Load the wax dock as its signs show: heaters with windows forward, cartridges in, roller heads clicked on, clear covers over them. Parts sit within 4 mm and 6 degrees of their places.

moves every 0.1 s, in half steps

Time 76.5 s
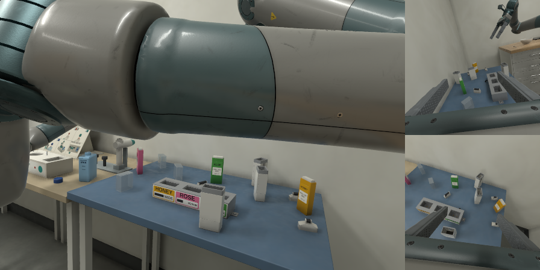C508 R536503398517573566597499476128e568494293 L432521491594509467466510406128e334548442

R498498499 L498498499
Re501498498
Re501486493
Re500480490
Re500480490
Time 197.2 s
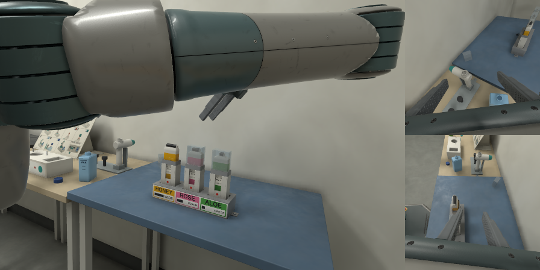C508 R503512453448577537558501581051e561471344 L379524510574564519524501403128e290525436

R426500599500522497500
R424508598498522496500
R424514598498524496500
R423518597498524496500
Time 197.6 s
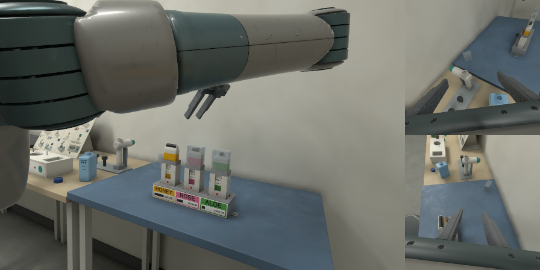C508 R490514471455579542569501573051e552466361 L379524510574564519524501403128e290525436

R425522597498524496500e428476596
R427524595498522496500e423482597
R428526593498522496500e417484595
R426530592498522499500e412494594
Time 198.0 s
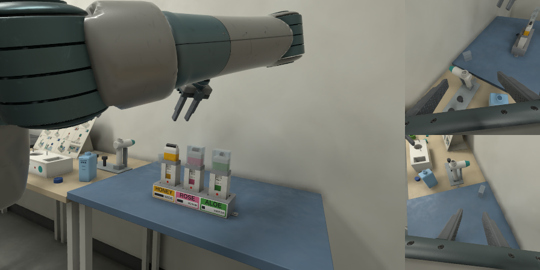C508 R476519488463581546578500563051e539462377 L379524510574564519524501403128e290525436

R426532592498522499500
R425536591498520499500
R428536591498520496500
R431538583500518497500
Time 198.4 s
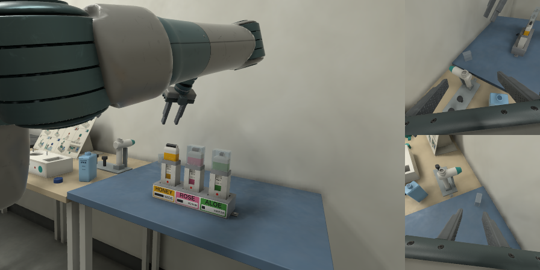C508 R464524503469582548584501554051e522462393 L379524510574564519524501403128e290525436

R437538575500516497500
R447534563
R460530550500508500500
R476518530
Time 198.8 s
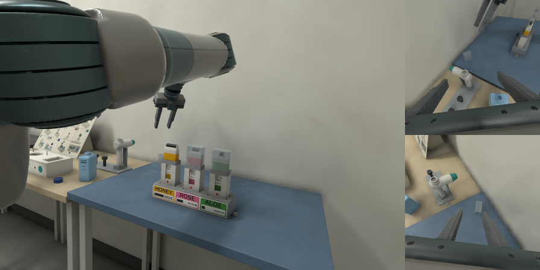C508 R453531516473583549588500547051e507467404 L379524510574564519524501403128e290525436

hold
hold
hold
hold
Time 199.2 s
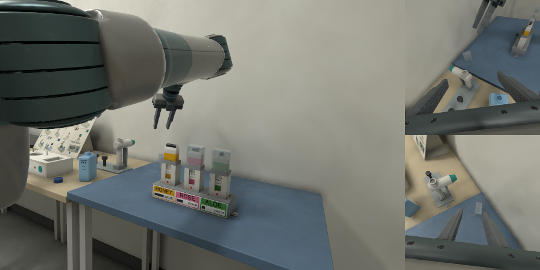C508 R453532517474583550589500547051e504468405 L379524510574564519524501403128e290525436

hold
hold
R502498497
R504498495
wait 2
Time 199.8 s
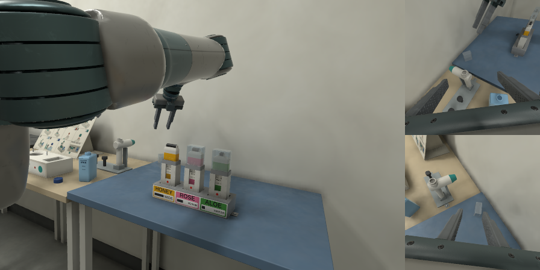C508 R453532517474583550588500547051e505468405 L379524510574564519524501403128e290525436

hold
B501500500
B507500500
B518500500
B526500500
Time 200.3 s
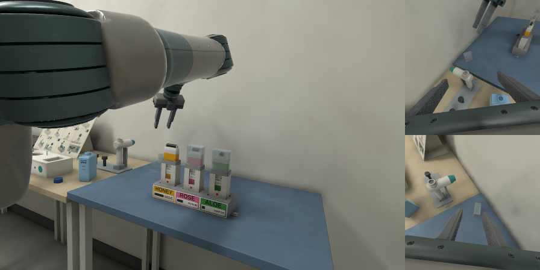C508 R454531519474583550589500547051e506468408 L379523512575564519524501403128e292525439

B527500500
B519500500
hold
hold
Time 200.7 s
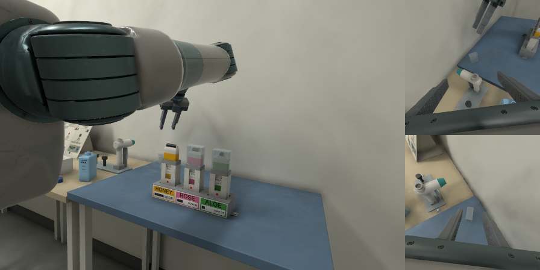C508 R458533529473583549589501547051e509468416 L384525523574564518524500403128e294525447

hold
hold
hold
hold
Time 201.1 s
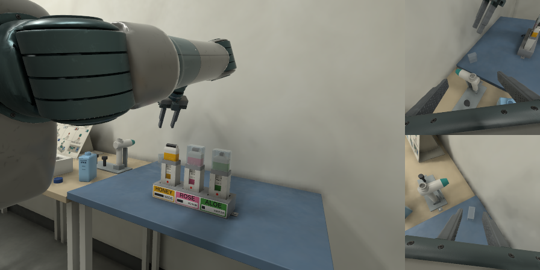C508 R457532527474583550588500547051e508468415 L383524520574564519524501403128e294525446

hold
hold
hold
hold
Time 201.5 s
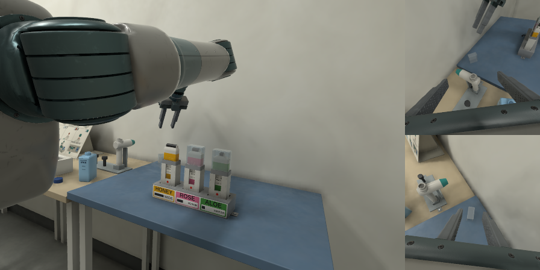C508 R457532527474583550588500547051e509468415 L383524521574564519524501403128e294525446

hold
R500526500503500502500
R498552503506500502500
R495586506509500505500
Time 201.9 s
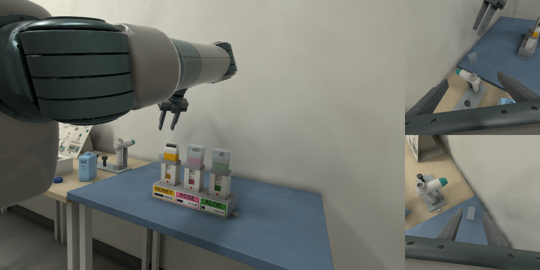C508 R457536528473582551589500547051e509471415 L383524521574564519524501403128e294525446

R494602511513500506500
R493608512515500507500
R492602514515500507500
R490588512511500506500
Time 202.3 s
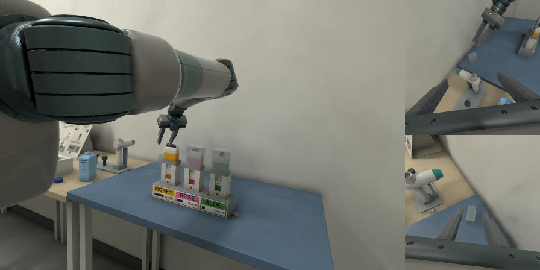C508 R455554531470577557588500547051e511482417 L383524521574564519524501403128e294525446

R490570512507500503500
R494542508
hold
hold
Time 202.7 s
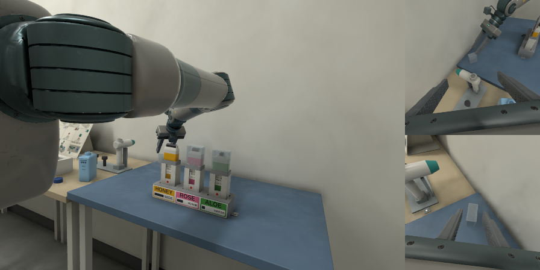C508 R454564533469574559588500547051e509490418 L383524521574564519524501403128e294525446

hold
hold
hold
R494522511
R486546524
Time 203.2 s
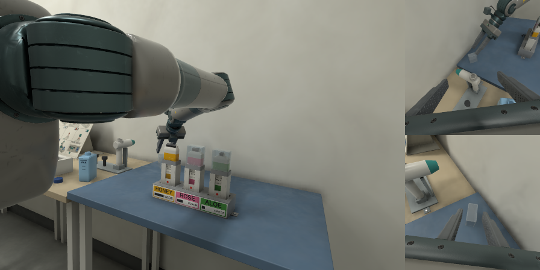C508 R454565533469574559588500547051e509490418 L383524521574564519524501403128e294525446

R483560530499502502500
R486552527
R491536518
R494520508
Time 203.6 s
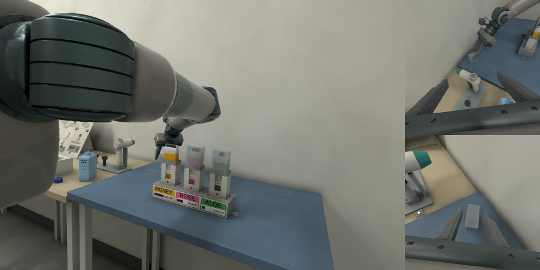C508 R451575539469575559589501546051e500501421 L383524521574564519524500403128e294525446

R499508502
hold
R501498498
hold
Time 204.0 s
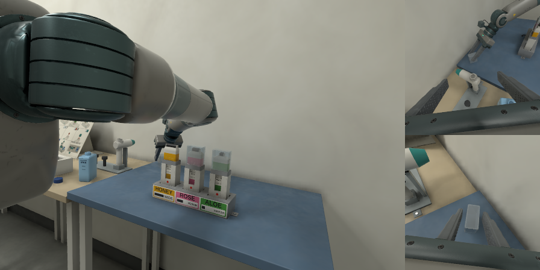C508 R451576539469575559589501546051e499503421 L383524521574564519524501403128e294525446

hold
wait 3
R499494494
hold
hold
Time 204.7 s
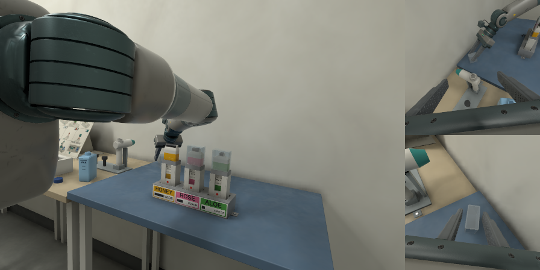C508 R450576539469574559589501546051e499502421 L383524521574564519524501403128e294525446

hold
R501498496501500498476
hold
hold
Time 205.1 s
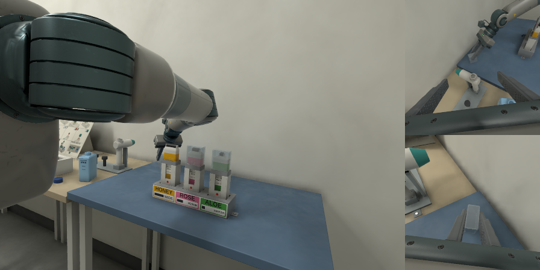C508 R450576539469574559589500546030e499502421 L383524521574564519524501403128e294525446

R501496496
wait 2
R504474483
R508448468500496503500
R514424444500492503500
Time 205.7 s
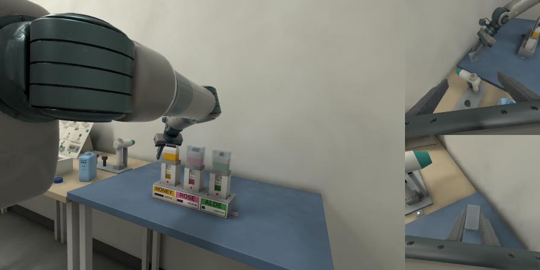C508 R451573538469574559589500546030e502498421 L383524521574564519524500403128e294525446

R520416424499486502500e583426467 Le505500504
R522412408500482500500e589424459
R523412401500480500500
R522416395500478500500
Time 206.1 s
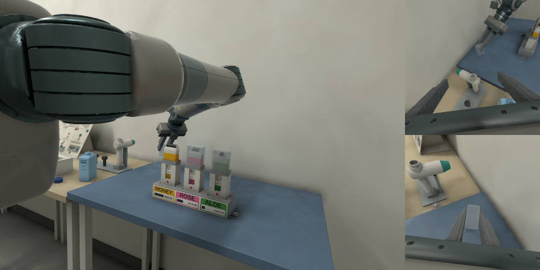C508 R455558524464574557584500554030e519484413 L383524521575564519524501403128e294525446

R524420393499476502500
R525422392497474500500
R525424392497472500500
R525426389498472499500
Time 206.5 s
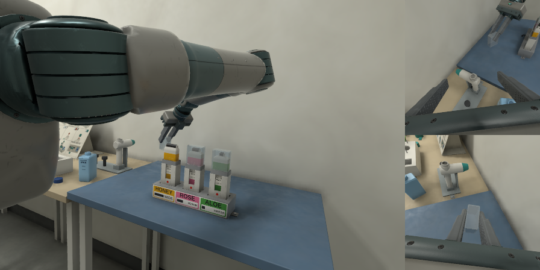C508 R459544505456574551575500566030e534476401 L383524521575564519524501403128e294525446

R526428388500472500500
R526430385499472502500
R528432384499472502500
R528434384499472502500e557488425
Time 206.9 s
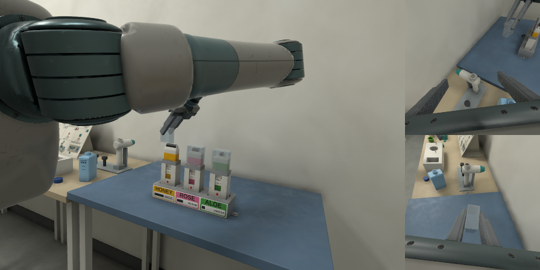C508 R464532486448574543564500577030e547473387 L383524521575564519524501403128e294525446

R530438383499472502500e553488424
R529442380498474499500e550496425
R529448377498476499500e548500421
R528460382497478500500e545504421
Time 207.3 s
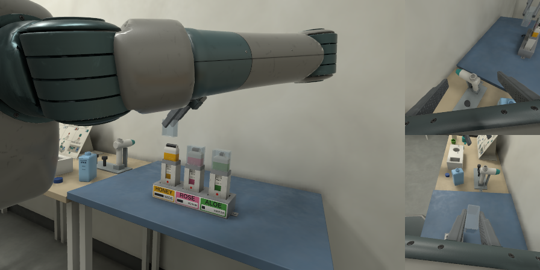C508 R469522465443574535551500586030e557470372 L383524521575564519524501403128e294525446

R529476390499480502500
R523502413499484502500
R516524438
R507526465497494500500
